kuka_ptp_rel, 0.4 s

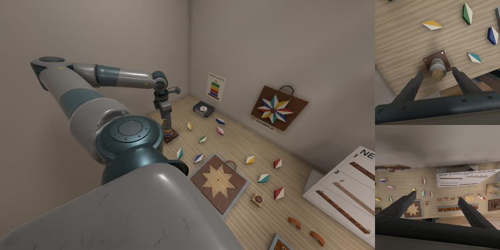R joints 125 -6 -127 27 -40 106 -152, 723 -39 527, 0 0 -100, 0 -100 0, 128. L joints 80 114 -95 128 -96 77 -168, 251 594 126, 0 0 -100, -4 -100 0, 89. Torso joints 731. Base. Head 60 46. Camera 95 73 656, 35 59 -73, 86 -50 0

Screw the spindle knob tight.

R: PTP_REL {A1 0.08, A2 0.27, A3 0.02, A4 0.78, A5 0.03, A6 -0.44, A7 0.28}
L: PTP_REL {A1 2.23, A2 0.44, A3 6.85, A4 1.31, A5 4.84, A6 7.50, A7 1.51}
L: GRIP(127.5)
SET_torso({t1 1.7})
